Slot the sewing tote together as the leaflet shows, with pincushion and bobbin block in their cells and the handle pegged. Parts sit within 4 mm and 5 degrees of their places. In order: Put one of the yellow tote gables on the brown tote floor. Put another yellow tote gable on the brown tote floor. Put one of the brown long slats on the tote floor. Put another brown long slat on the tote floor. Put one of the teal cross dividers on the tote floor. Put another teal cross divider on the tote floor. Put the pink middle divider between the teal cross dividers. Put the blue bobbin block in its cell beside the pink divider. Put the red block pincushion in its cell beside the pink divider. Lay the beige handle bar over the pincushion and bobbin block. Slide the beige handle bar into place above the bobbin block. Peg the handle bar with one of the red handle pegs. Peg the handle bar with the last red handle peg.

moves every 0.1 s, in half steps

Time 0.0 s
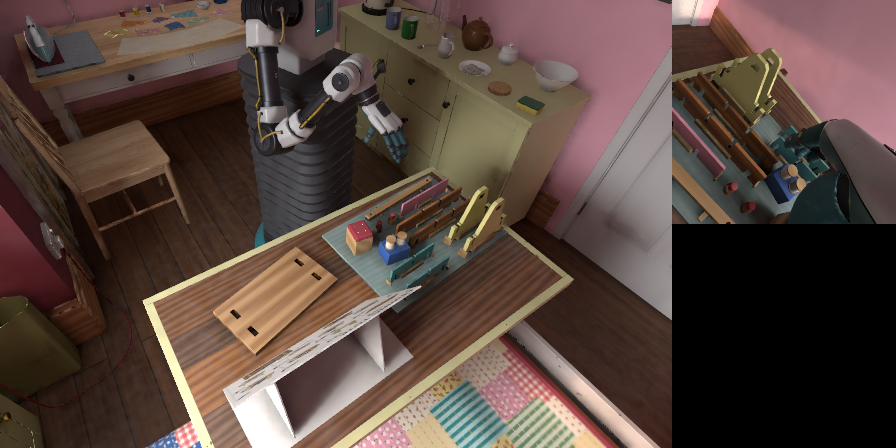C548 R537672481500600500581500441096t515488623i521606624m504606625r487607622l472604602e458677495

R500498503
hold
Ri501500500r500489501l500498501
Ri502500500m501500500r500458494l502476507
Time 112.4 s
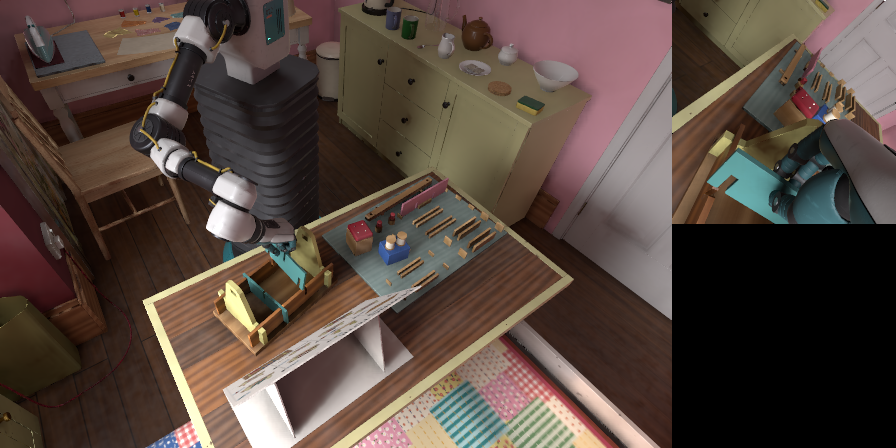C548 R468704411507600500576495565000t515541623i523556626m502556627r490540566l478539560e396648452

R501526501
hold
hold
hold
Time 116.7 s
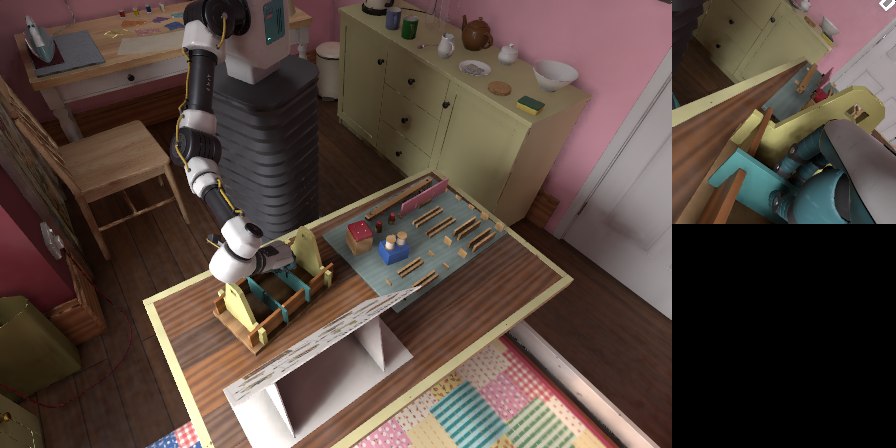C548 R467721410514598513566481573000t515541623i523556626m502556627r490540566l478539560e416657453

R498506504496500504500
R500506503497500503500
R501506504496500504500
R501506504
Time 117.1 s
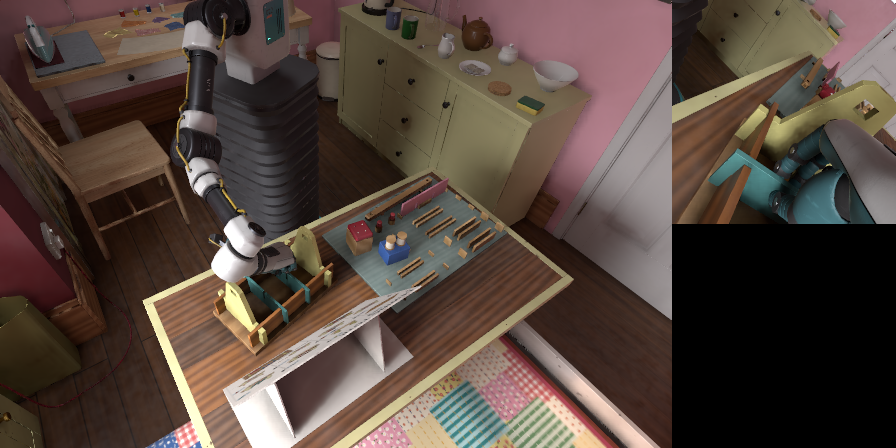C548 R467723410512599510566485573000t515541624i523556626m502556627r490540566l478539560e416658454

hold
hold
R500496503
hold
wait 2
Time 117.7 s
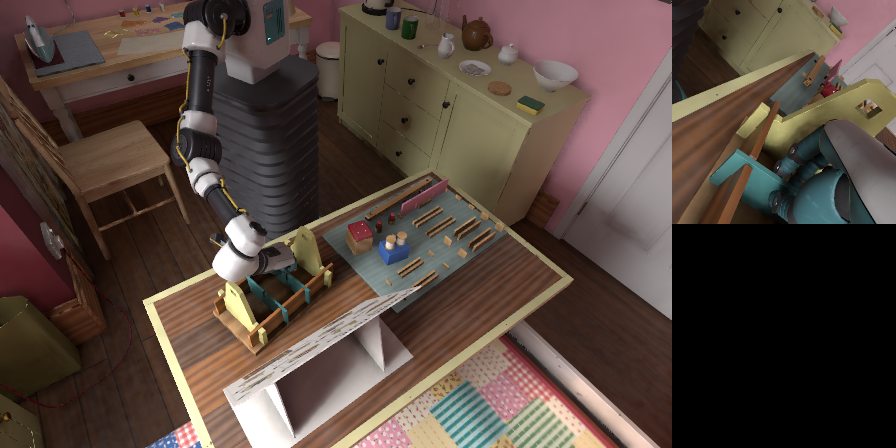C548 R467723410511599510566485573001t515540624i523556626m502556627r490540566l478539560e416658454

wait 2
Rt501511496i499492497m501495498
R500494503t500502500i500499500m500499500
Rt500498500i500502500m500502500
R498488504t500497500i500504500m499504500
R498466504t500493499i500510499m499508499
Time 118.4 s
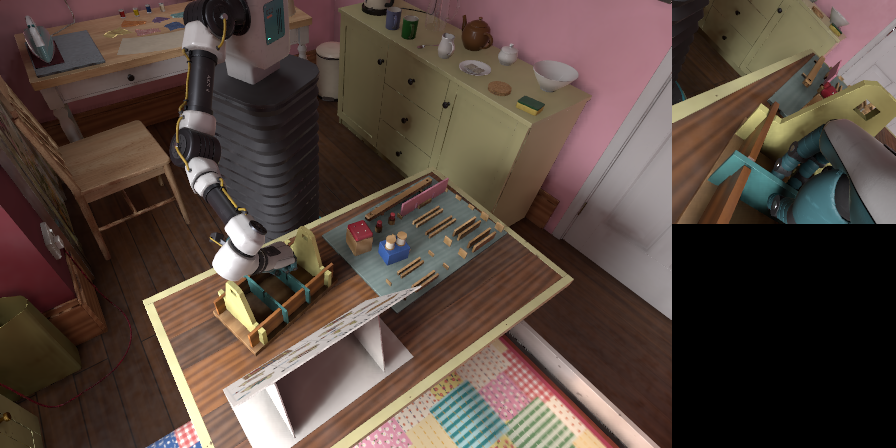C548 R467723410511599510566485573006t515538624i523558626m502558627r490540566l478539560e415658454

R500436503t500488500i500511499m502509499
R499408501t500491500i500507499
R497394503i500502500m503503500
R499386501501500499500m503500499
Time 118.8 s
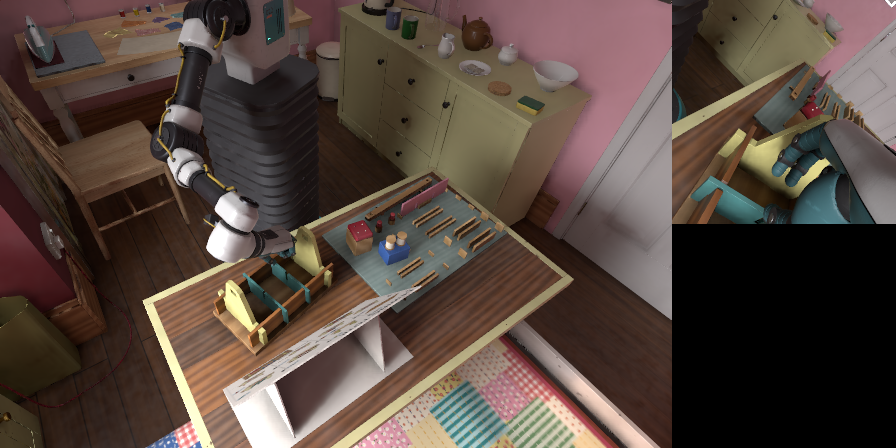C548 R467705410511599509566486573026t514527624i523568625m504567626r490540566l478539560e406653452

R500386503
R500394503
R500412503
R500444503i501499500
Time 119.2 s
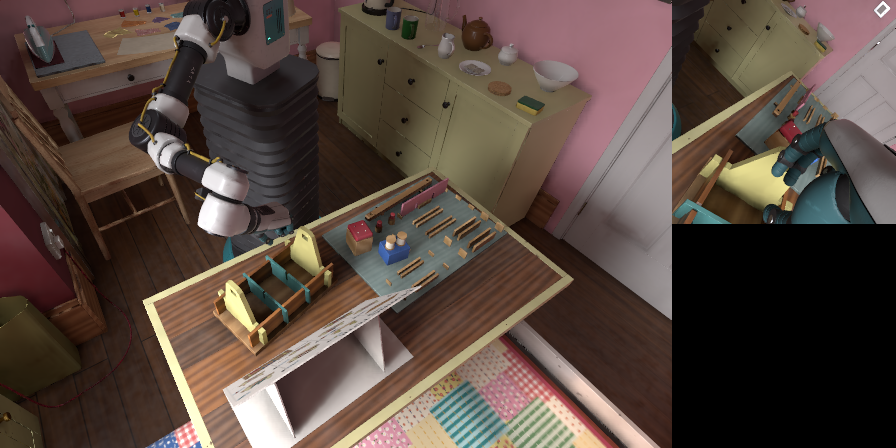C548 R467686410511599510566485573025t515527624i523567625m506566625r490540566l478539560e399643447

R501476504
hold
hold
hold
hold
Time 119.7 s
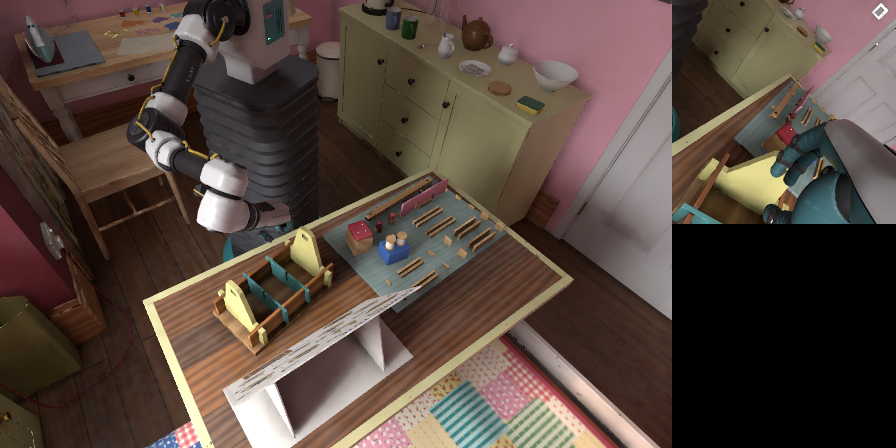C548 R467685410511599510566485573025t515527624i524566625m506566625r490540566l478539560e398641447

hold
B499507503
B498519509
B496532515
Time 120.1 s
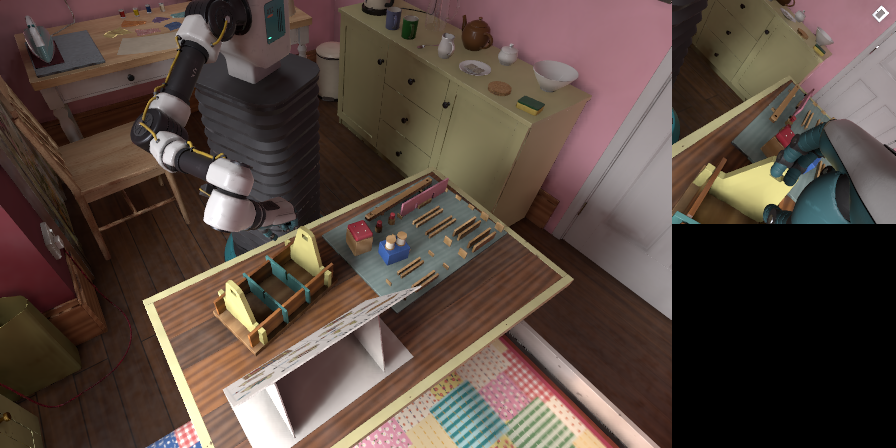C548 R471685414512599511565484574025t515527624i524566625m506566625r490540566l478539560e401641450

B494543521
B492552525
B492558528
B491560529
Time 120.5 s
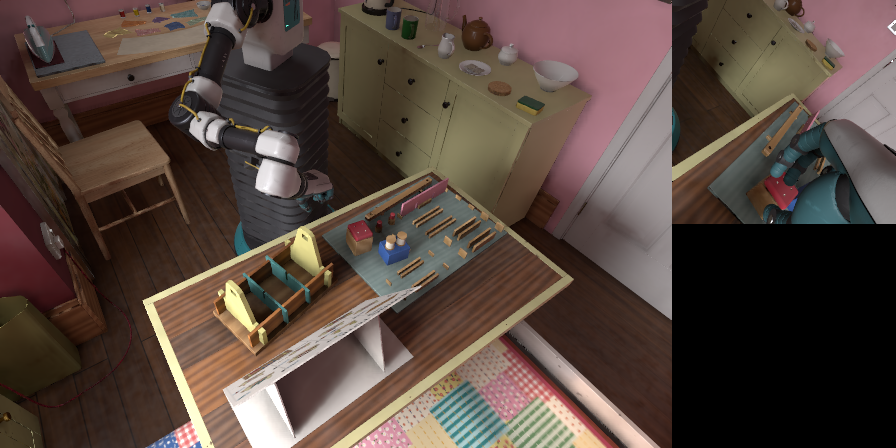C548 R491684439510599511559485579025t515527624i524566625m506566625r490540566l478539560e416641466

B491559528
B492555526
B494548523
B495537518
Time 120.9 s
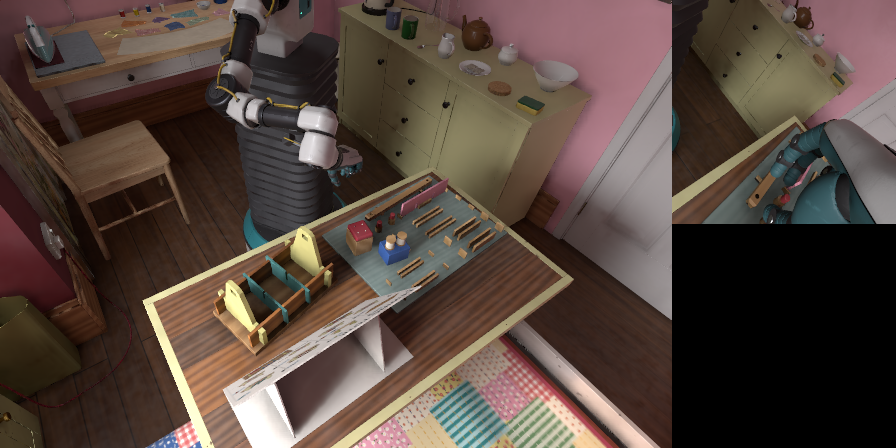C548 R507684461510599512554485583025t515527624i524566625m506566625r490540566l478539560e433641486

B496526513
B498513506
hold
hold
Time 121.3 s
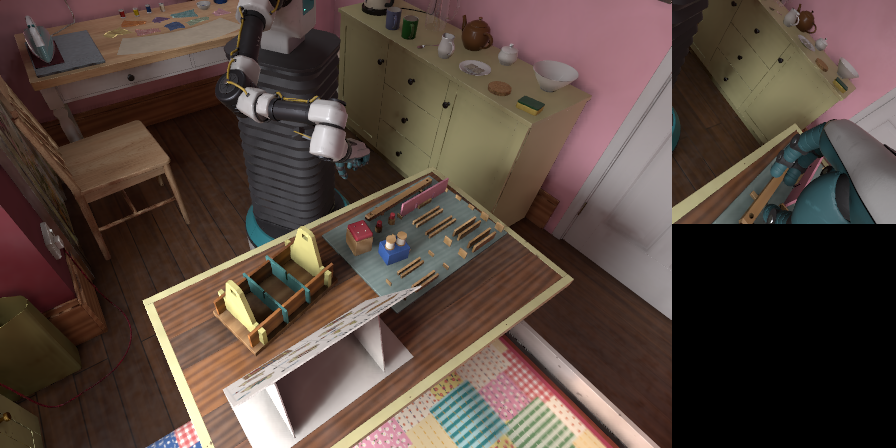C548 R512685469509599512552485584025t515527624i524566625m506566625r490540566l478539560e438641492

hold
hold
hold
hold
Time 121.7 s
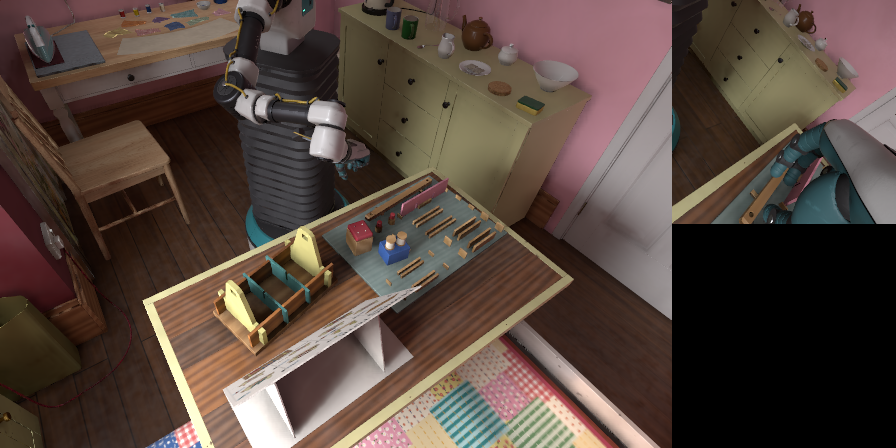C548 R512685469509599512552485584025t515527624i524566625m506566625r490540566l478539560e438641492

hold
hold
hold
hold
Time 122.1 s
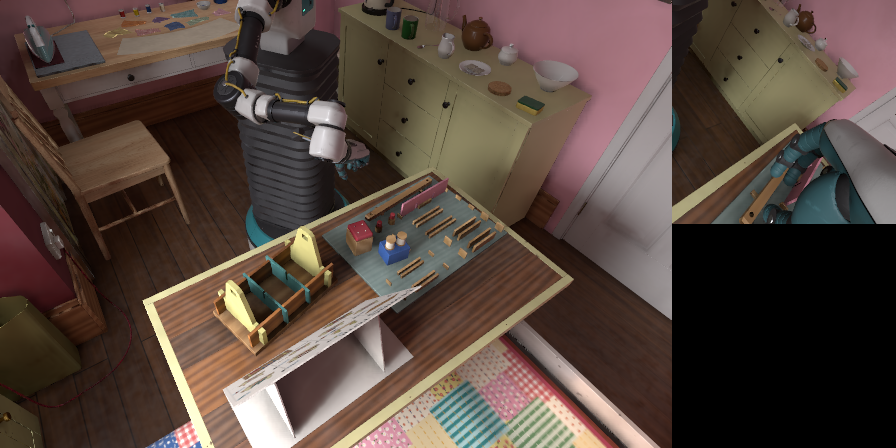C548 R512685468509599512552485584025t515527624i524566625m506566625r490540566l478539560e438641492

R513502507500510500500
R525508515500522503500
R536514518500532503500
R543516520500536503500
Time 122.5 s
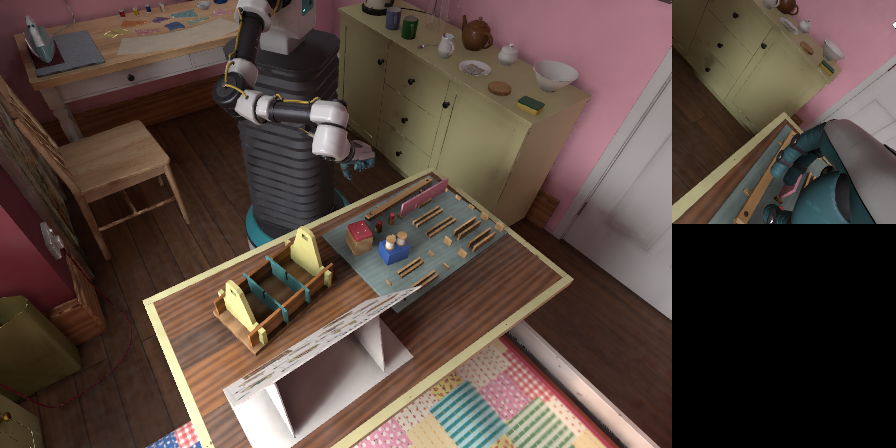C548 R517687470510599511565486575025t515527624i524566625m506566625r490540566l478539560e437643493

R546518520500538503500
R547518521498540504500
R546518520498540504500
R546518520500540503500
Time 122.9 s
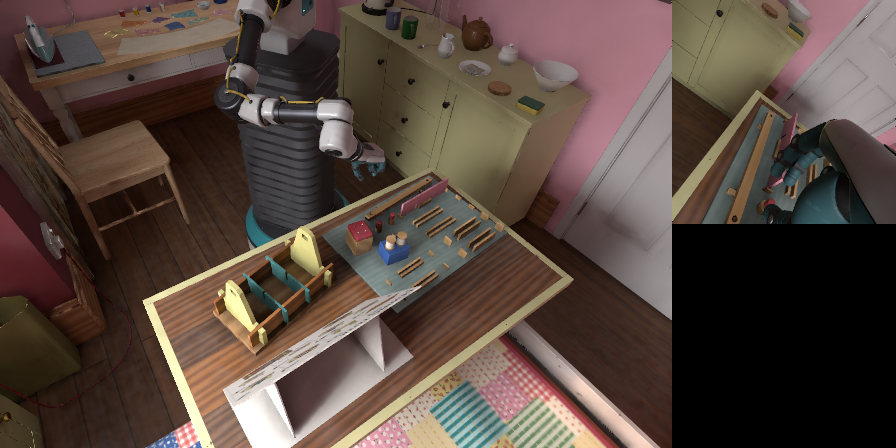C548 R526691474509599508583488554025t515527624i524566625m506566625r490540566l478539560e436648496

R547520521500540503500
R547518521499540501500
R547518521497540503500
R546518520498540504500
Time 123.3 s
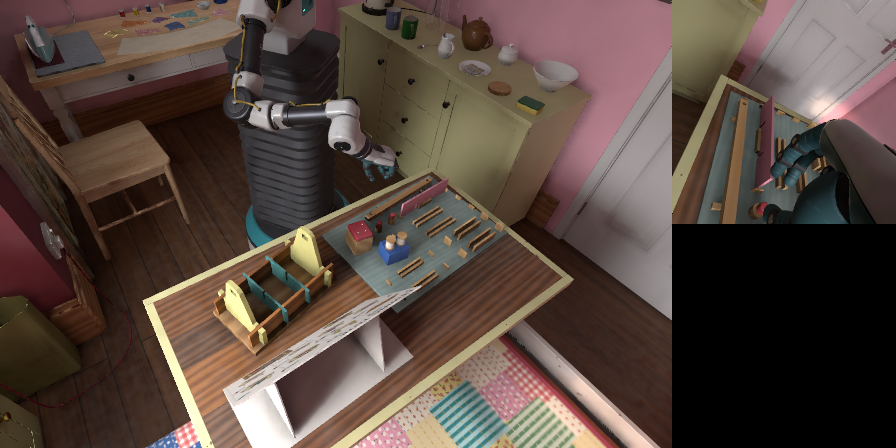C548 R536696477509599506595490529025t515527624i524566625m506566625r490540566l478539560e439657502

R547518521500540503500
R547518521500540503500
R547518521498540504500
R546518520498540504500
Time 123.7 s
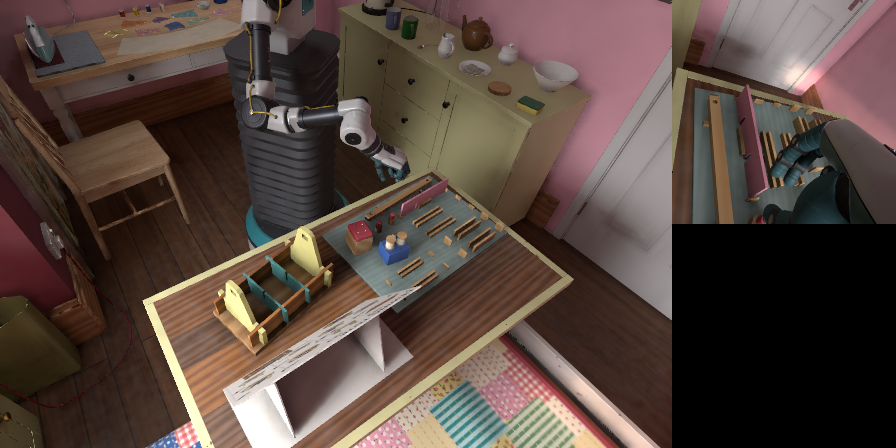C548 R545700481507600504600493502025t515527624i524566625m506566625r490540566l478539560e448668513

R548520518498540504500
R548520518498540504500
R547520521498538504500
R547518521498540504500
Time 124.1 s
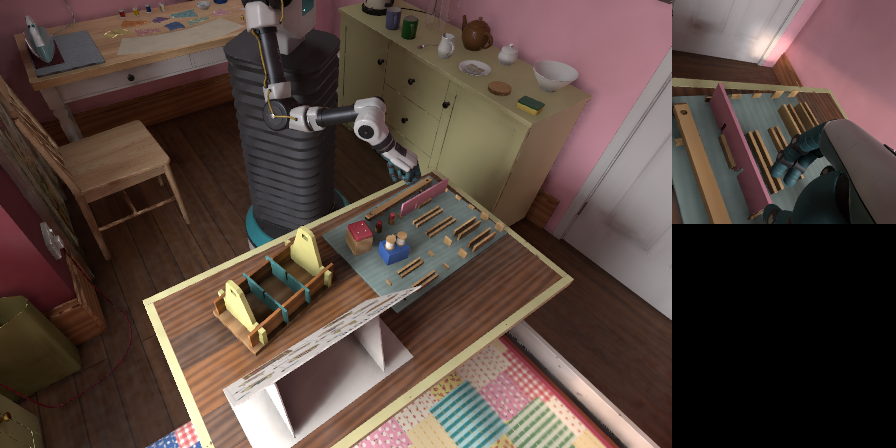C548 R555704484506600502597495475025t515527624i524566625m506566625r490540566l478539560e461677526

R546518520498540504500
R546520520498540504500
R546520520498538504500
R546520520498538504500
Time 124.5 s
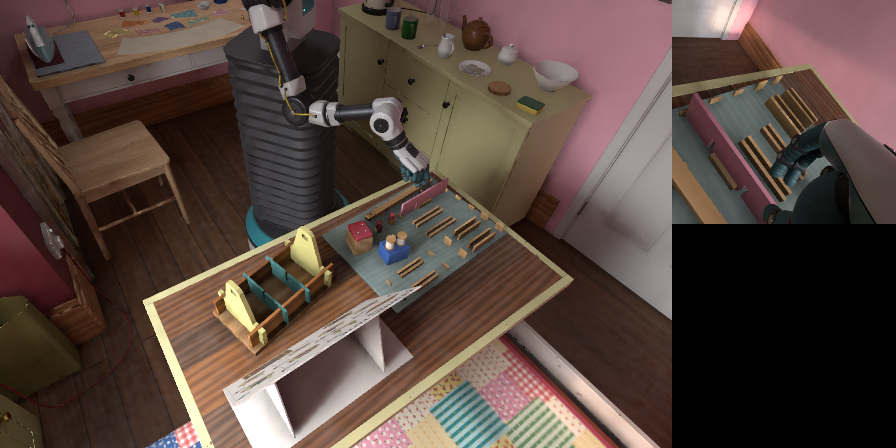C548 R564709488503600501587498450025t515527624i524566625m506566625r490540566l478539560e474679539

R546518520498540504500
R546518520498540504500
R542516518497536503500
R538514517497532503500
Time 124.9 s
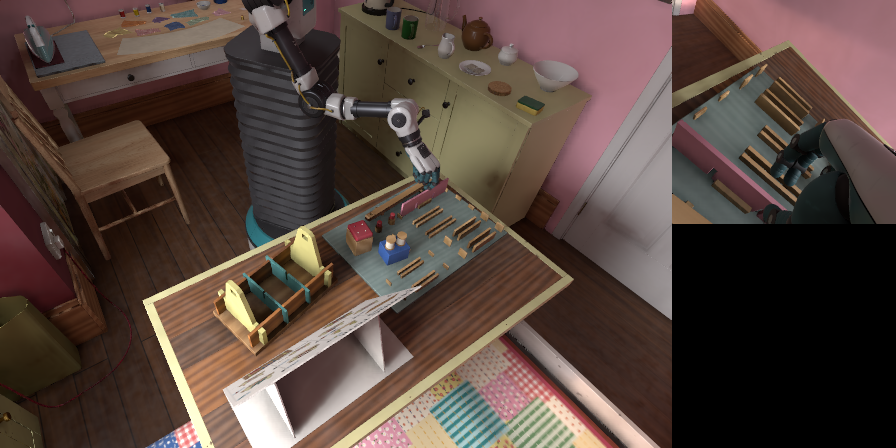C548 R573713491501600500571499429025t515527624i524566625m506566625r490540566l478539560e486676548

R529510514497526503500
R522506512499520501500
R513502507
R504500504500504500500
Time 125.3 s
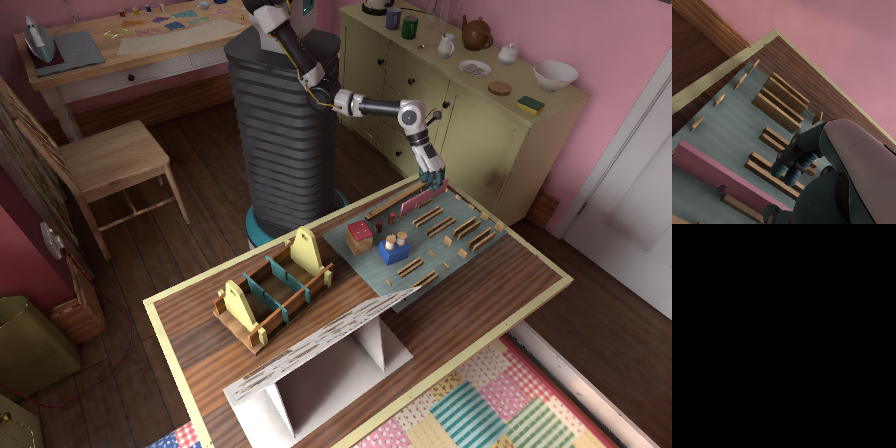C548 R577715492500600500562500422025t515527624i524566625m506566625r490540566l478539560e492673552

hold
hold
R497496503
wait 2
R500514500
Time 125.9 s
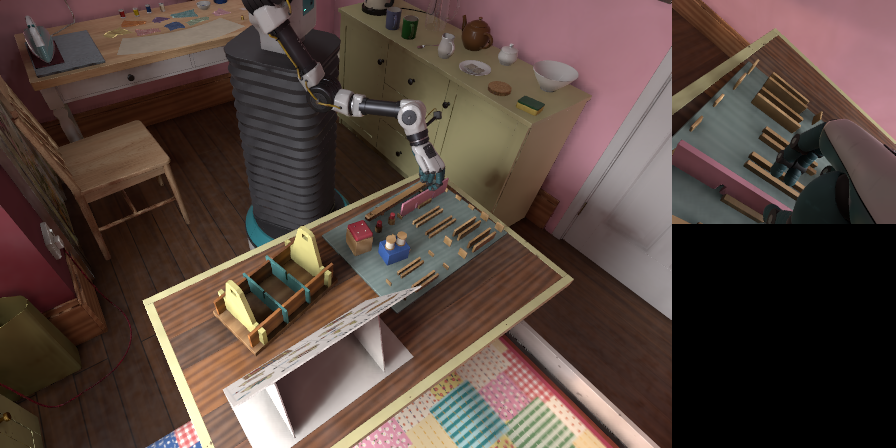C548 R577715492500600500562500421025t515527624i524566625m506566625r490540566l478539560e492673552

R500532500
R500542500
R499538501
R499530501
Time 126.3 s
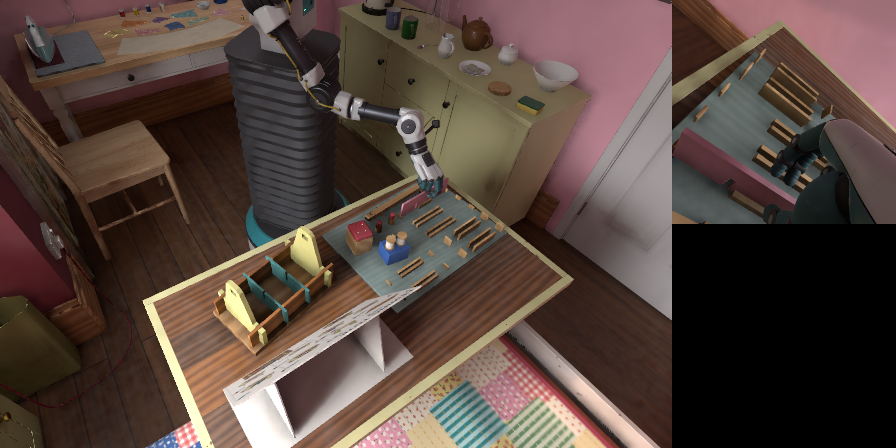C548 R577723492500600500562500421025t515527624i524566625m506566625r490540566l478539560e492673551

R500522503
R500510503500500500500
hold
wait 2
Rt501512501i497492500m498491501
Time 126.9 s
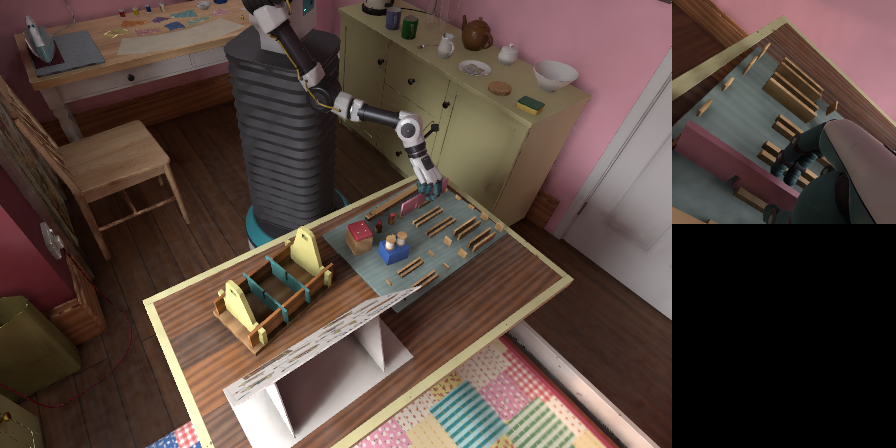C548 R577726492500600500562500421025t515527624i524566625m506566625r490540566l478539560e492673551

hold
Ri498492500m499490500
Ri499494499
hold
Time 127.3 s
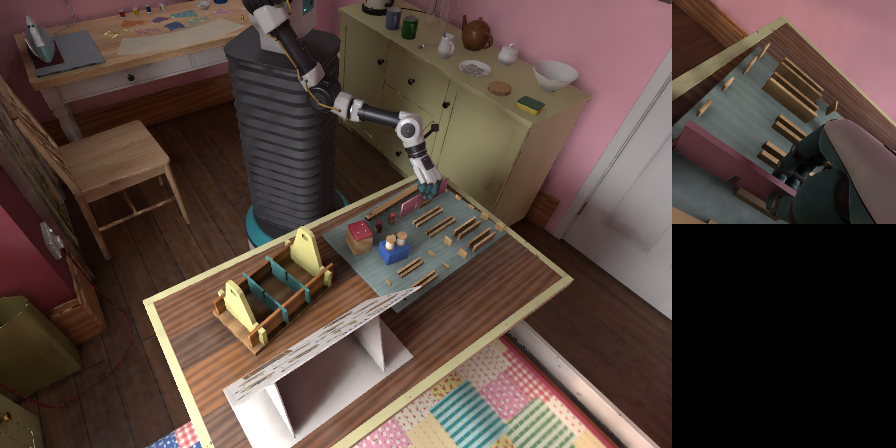C548 R577726492500600500562500421005t515537625i521557626m504556626r490540566l478539560e492673551

Rt500504499i500497500m499496499
Rt500506498i500496500m499495498
Rt500507497i500495500m500494497
Rt500509496i500495499m501494496
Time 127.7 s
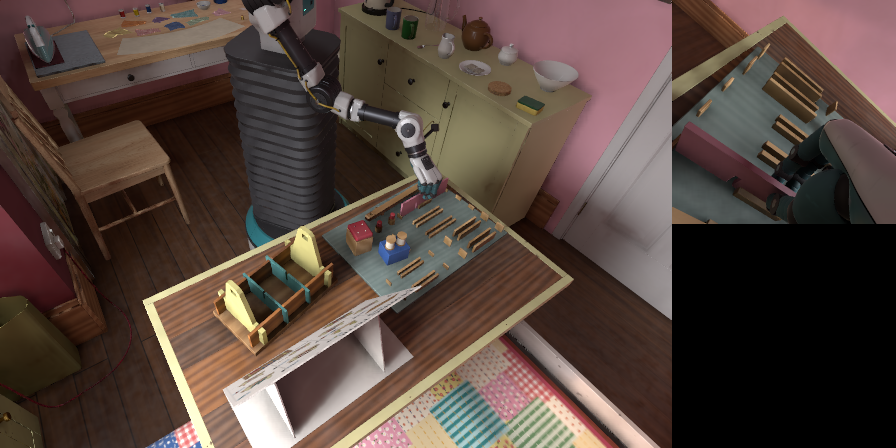C548 R577726492500600500562500421003t515537625i521555626m503555626r490540566l478539560e492673551

Rt500510495i500494498m501494496
Rt500512495i500498499m501494496
hold
hold
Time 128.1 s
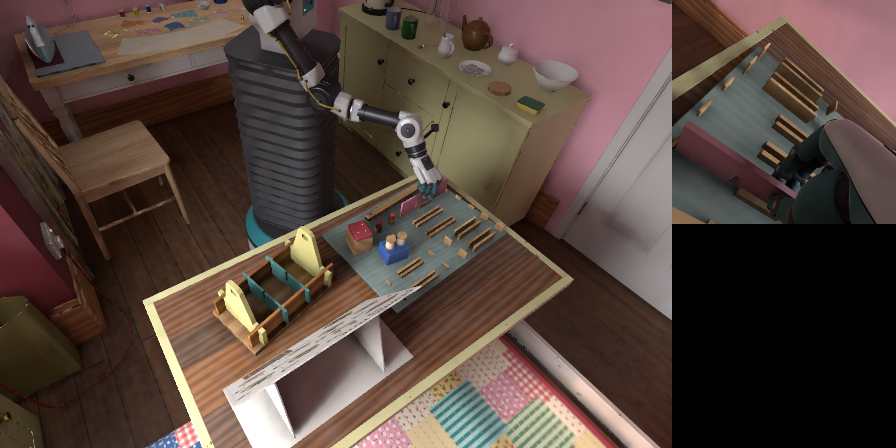C548 R577726492500600500562500421002t515538624i522555626m504554624r490540566l478539560e492673551

R500468503
R500438503
R500408503
R498400504
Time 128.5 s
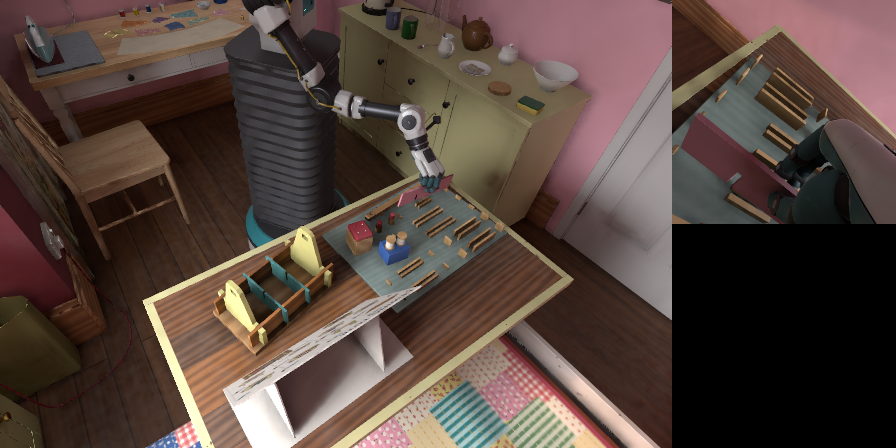C548 R577719492500600500562500421002t515539623i522556627m504554624r490540566l478539560e492673551

R500404503
R500422503
R499452501
R499478501
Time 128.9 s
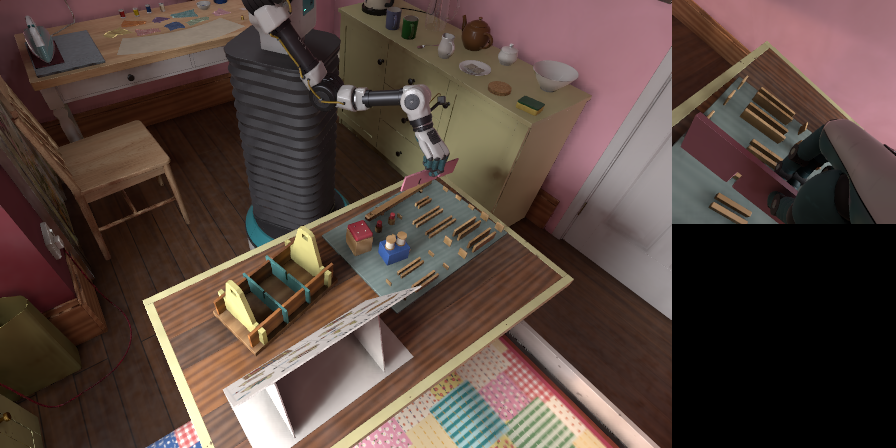C548 R577701492500600500562500421002t515539623i522556627m504554624r490540566l478539560e495671551

hold
hold
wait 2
B501499496
B503495484
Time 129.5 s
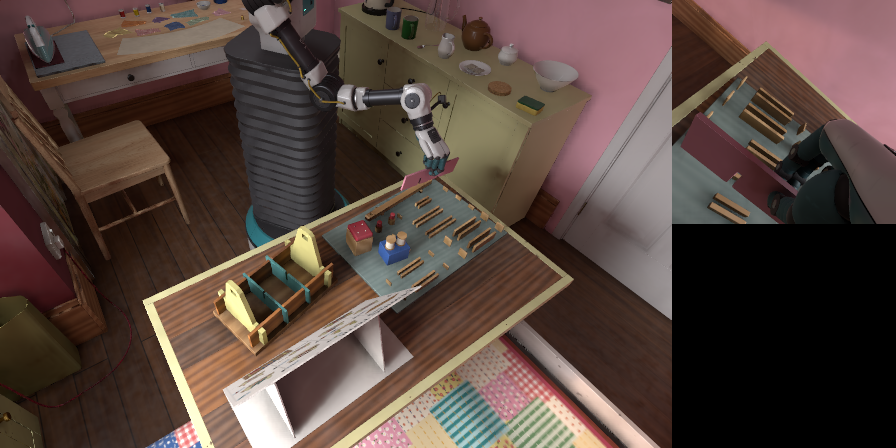C548 R577701492500600500562500421002t515539623i522556627m504554624r490540566l478539560e495671551

B506489467
B509483451
B511479440
B512477433
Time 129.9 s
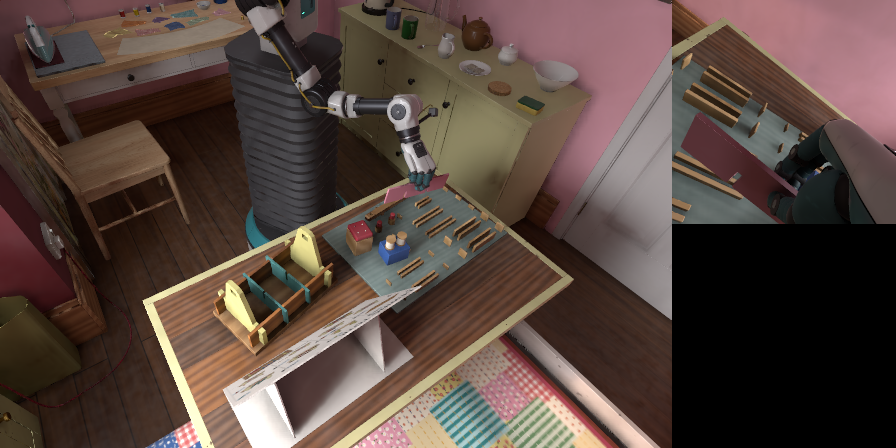C548 R561701471500600500551500414002t515539623i522556627m504554624r490540566l478539560e488671539

B512478433
B511480438
B509483449
B506487463
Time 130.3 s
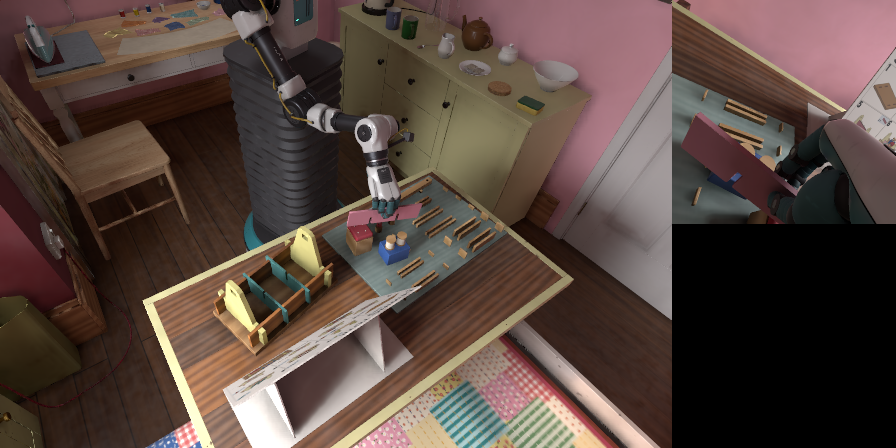C548 R536701445500600500535500406002t515539623i522556627m504554624r490540566l478539560e475671526

B503494481
hold
R503494506499500501500
hold
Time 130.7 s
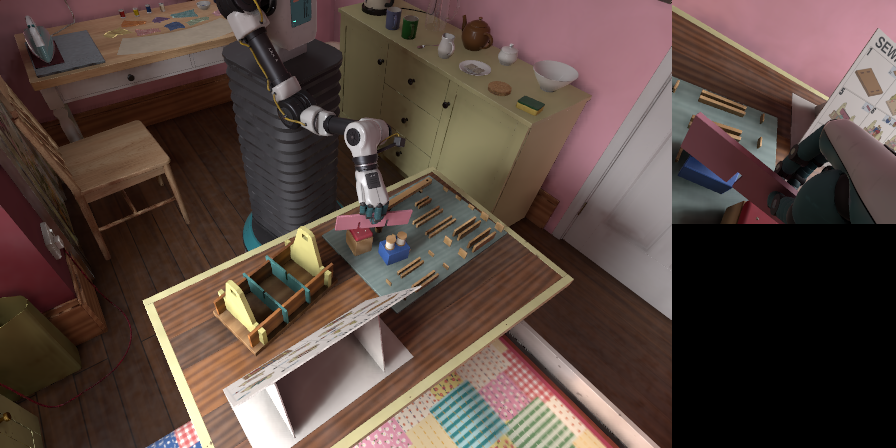C548 R530701441500600500531500405002t515539623i522556627m504554624r490540566l478539560e473671525

hold
hold
hold
hold
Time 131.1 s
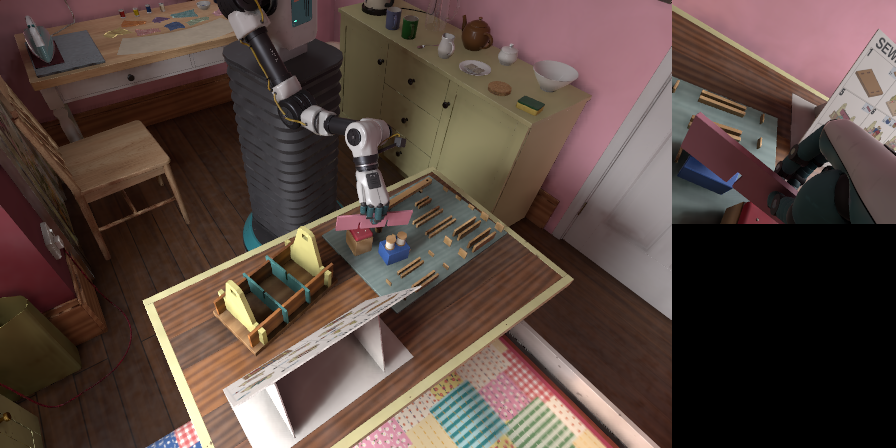C548 R530701441499600500532500405002t515539623i522556627m504554624r490540566l478539560e473671524

hold
hold
hold
R499464501
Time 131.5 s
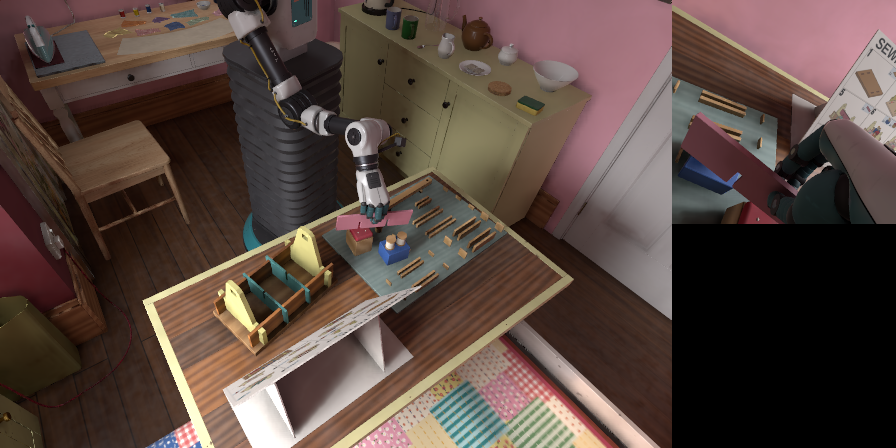C548 R530701441499600500532500405002t515539623i522556627m504554624r490540566l478539560e473671524

R493432498500498500500
R472408482499492499500
R444412467499484499500
R424420454497478497500
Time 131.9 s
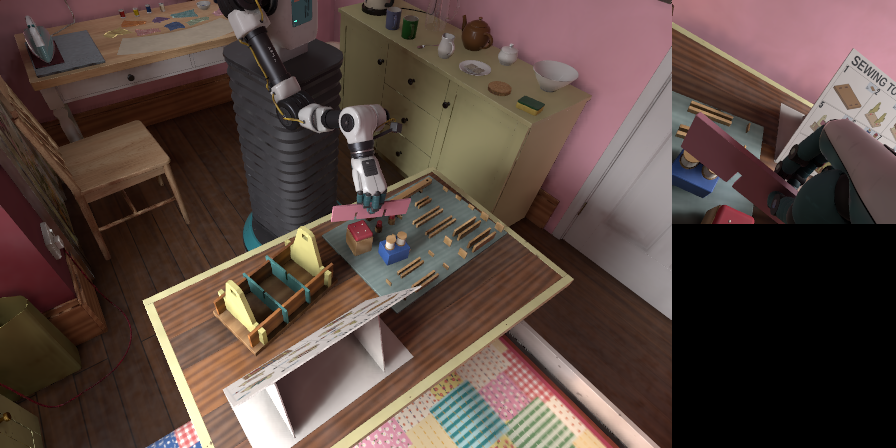C548 R527689439500600499535500406002t516539623i522556627m504554624r490540566l478539560e471670519

R414430447499476496500
R408438444499474496500
R408440444499474496500
R405452443499472496500
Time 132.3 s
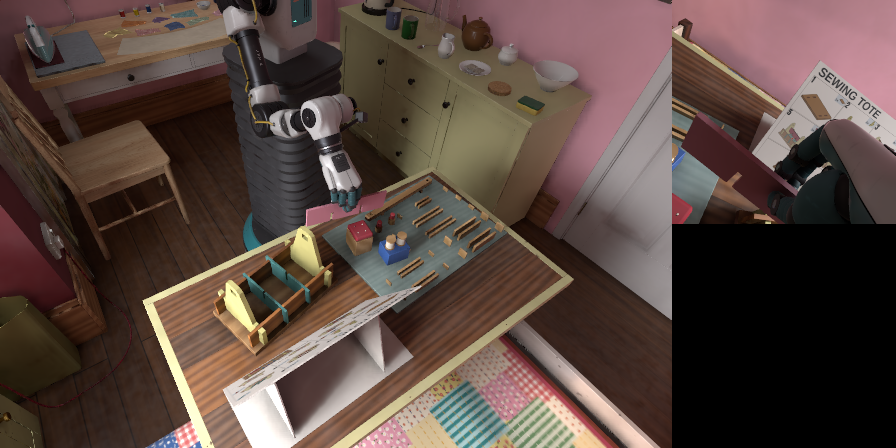C548 R508675426503600498552497415002t516539623i522556627m504554624r490540566l478539560e452667503

R403464441497472494500
R400484438497472494500
R399500436497472494500
R400514438499470496500
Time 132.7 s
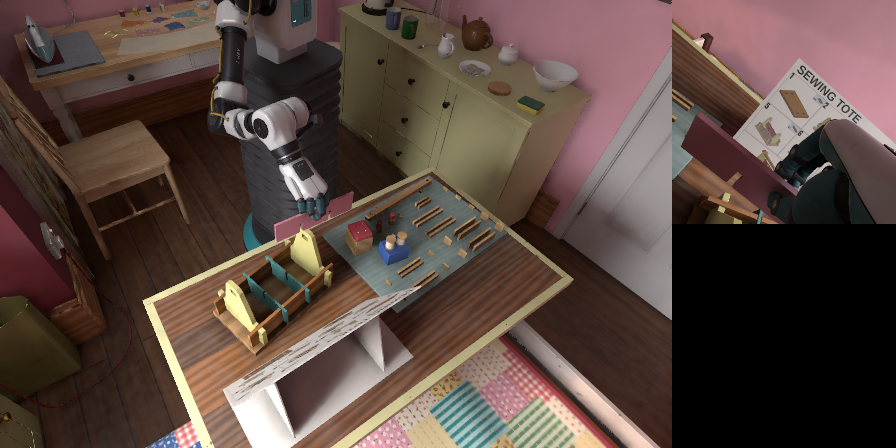C548 R488671414506600497567494426002t516539623i522556627m504554624r490540566l478539560e426658491

R401520439499472496500
R411522444497476494500
R422522452497480494500
R443522466499484496500
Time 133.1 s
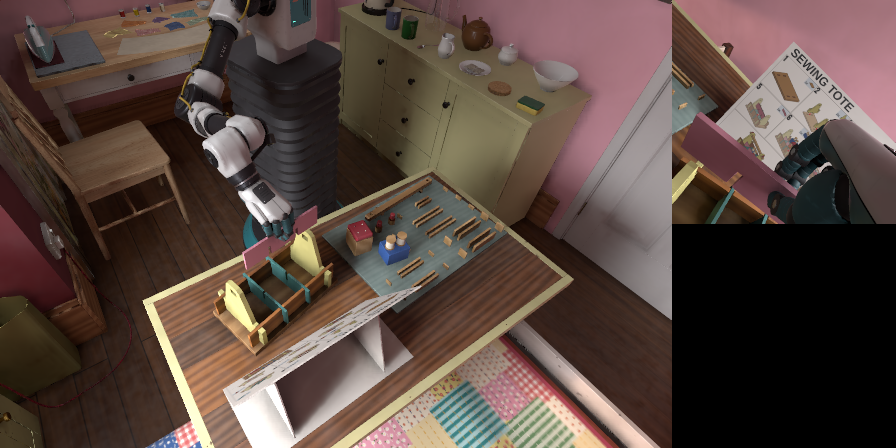C548 R472675403509600498578491438002t516539623i522556627m504554624r490540566l478539560e411647487

R464522479499490499500
R483514491499494499500
R494504500
hold
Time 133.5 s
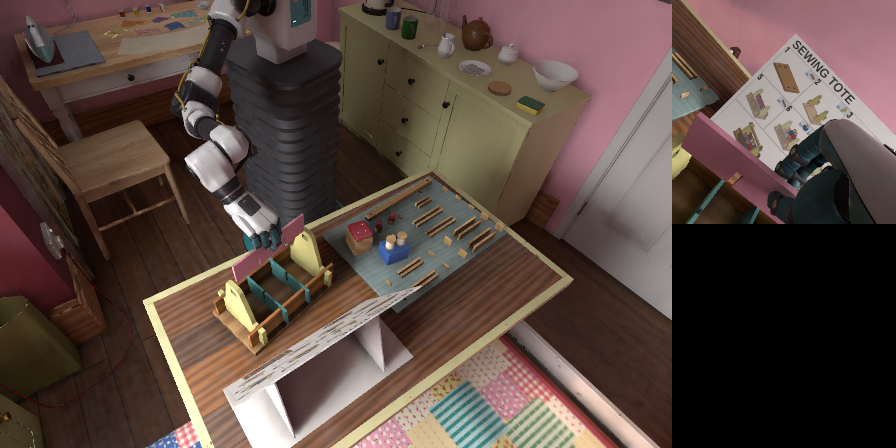C548 R465679399511599498582490444002t516539623i522556627m504554624r490540566l478539560e410645486

hold
hold
R498516507
R497538508497500500500
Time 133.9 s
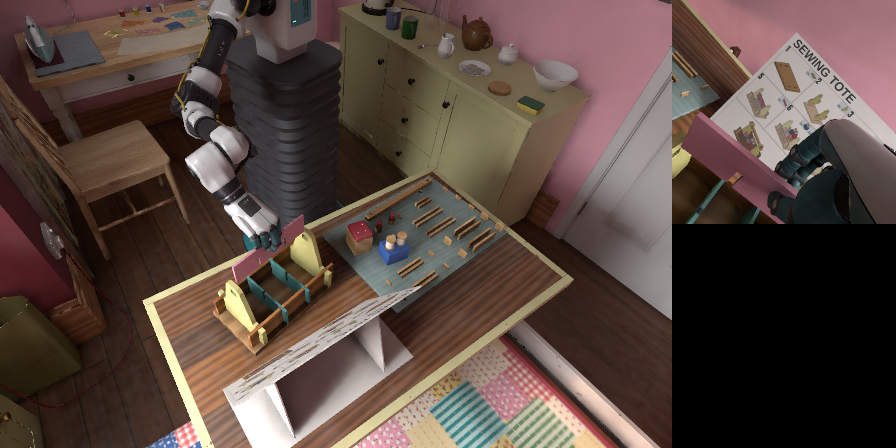C548 R465682399511599498582490444002t516539623i522556627m504554624r490540566l478539560e410646486

R497552508
R498552504
R500550503
R500552503
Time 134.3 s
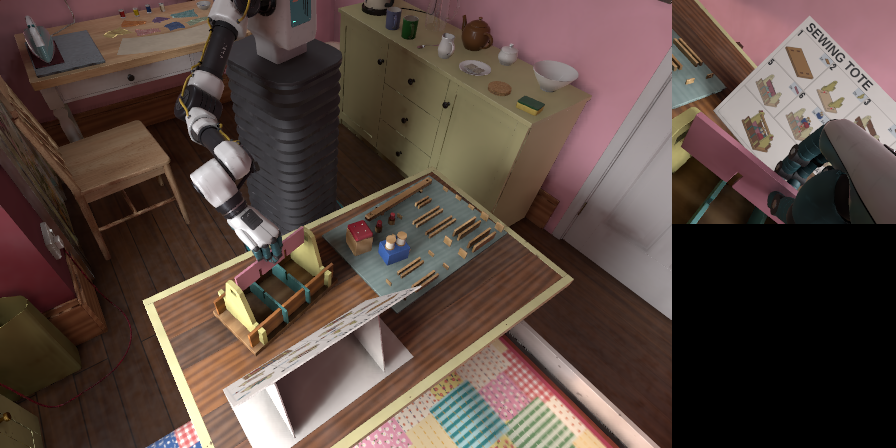C548 R465692399511599497582489444002t516539623i522556627m504554624r490540566l478539560e411650488

R500550503
R501552504
R500550503
R500550503
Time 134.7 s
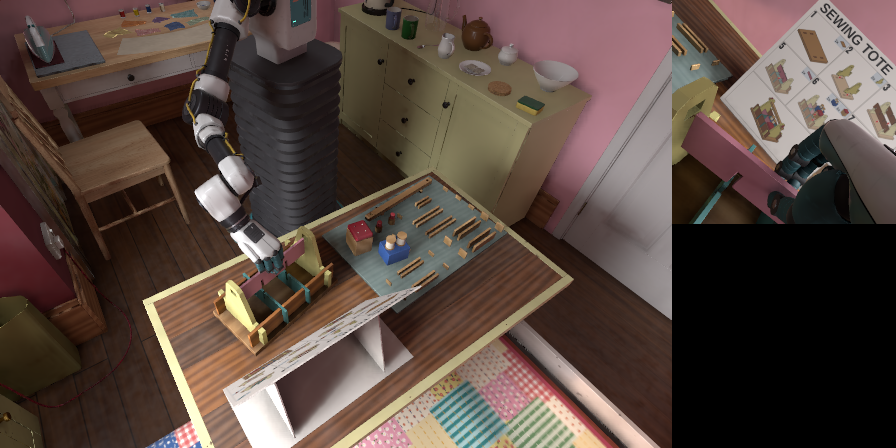C548 R465703399511599497582489444002t516539623i522556627m504554624r490540566l478539560e415653489

R500550503
R501548504
R501542504
R501532504
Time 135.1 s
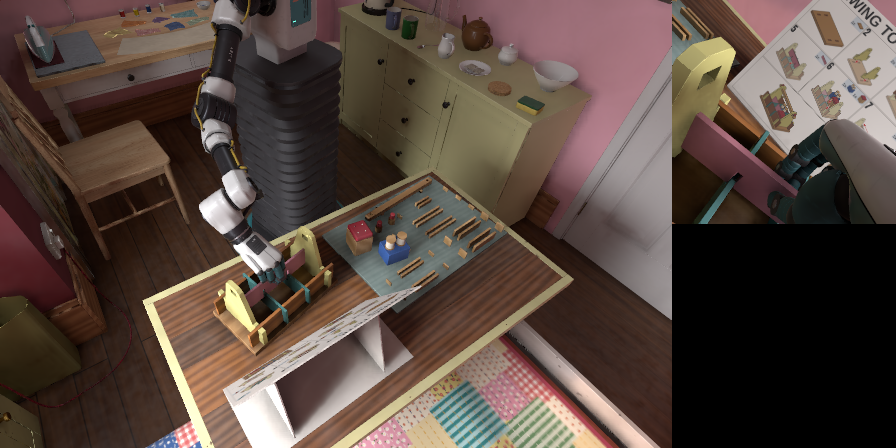C548 R465714399511599497582489444002t516539623i522556627m504554624r490540566l478539560e420655490

R500516503
R498502504
hold
hold
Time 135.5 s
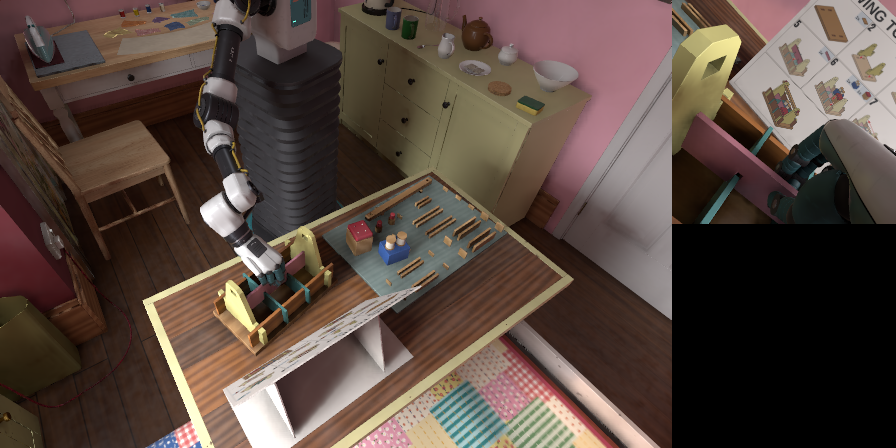C548 R465716399511599497582489444002t516539623i522556627m504554624r490540566l478539560e421655490

hold
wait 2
R500496503
R501498504501500501500
R501500504
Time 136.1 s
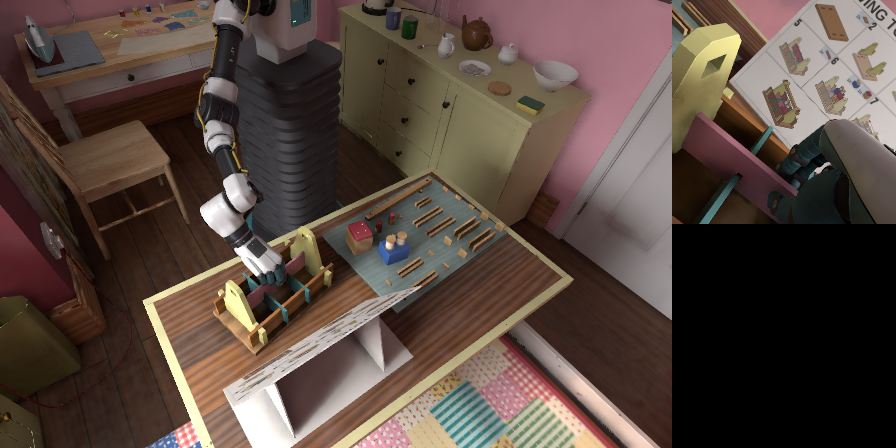C548 R465716399511599497582490444002t516539623i522556627m504554624r490540566l478539560e422655490

R501504504
R500506503500502500500
R500506503
R498506504
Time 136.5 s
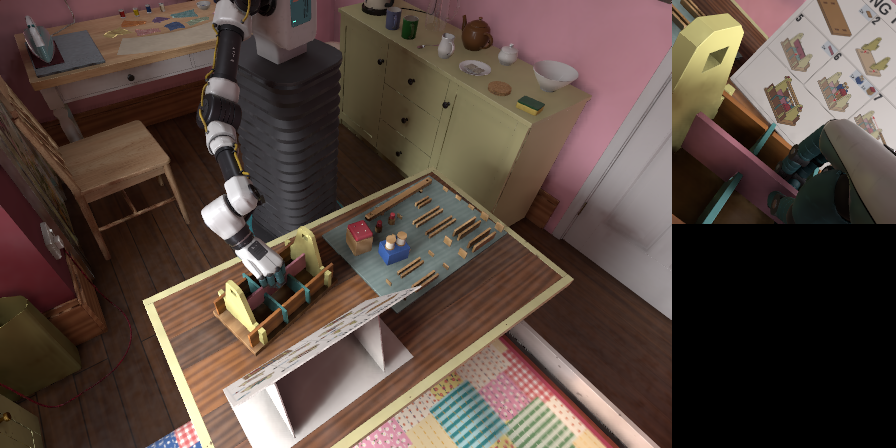C548 R465718399511599498582490443002t516539623i522556627m504554624r490540566l478539560e424655489

R498506504
R501506504
R501506504
R501506504
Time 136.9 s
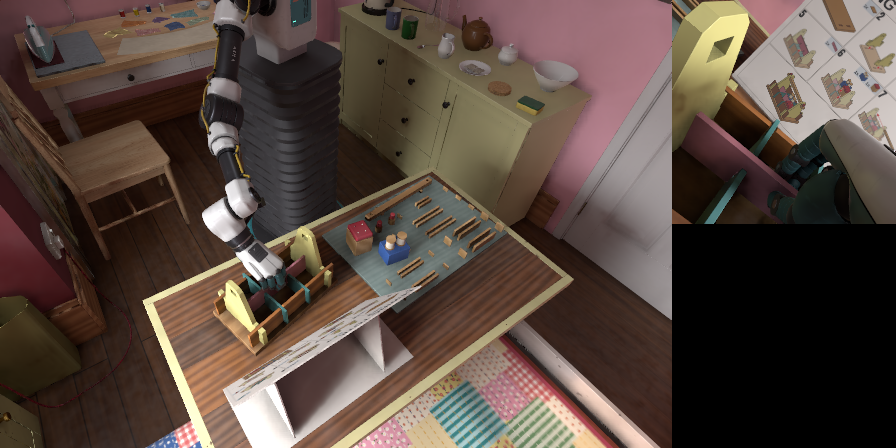C548 R465720399511599497582490443002t516539623i522556627m504554624r490540566l478539560e425655489

R498506504
R498506504
R500506506
R501508504
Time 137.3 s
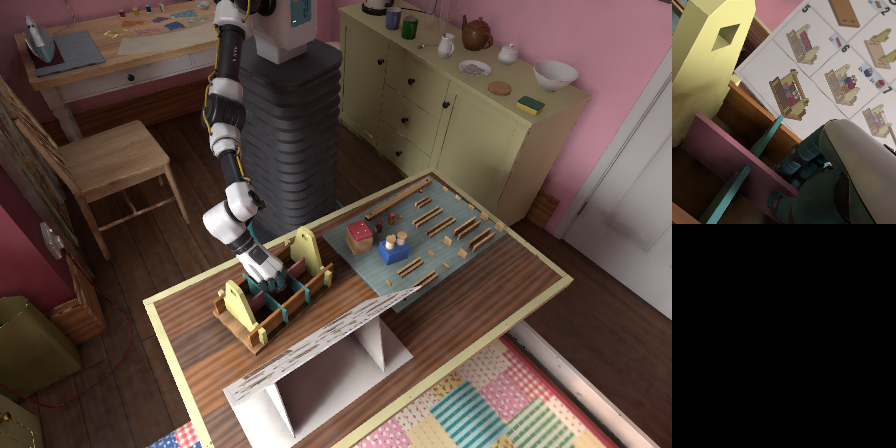C548 R465723399511599498582490443002t516539623i522556627m504554624r490540566l478539560e427655489

R501506504
R500502503
hold
hold
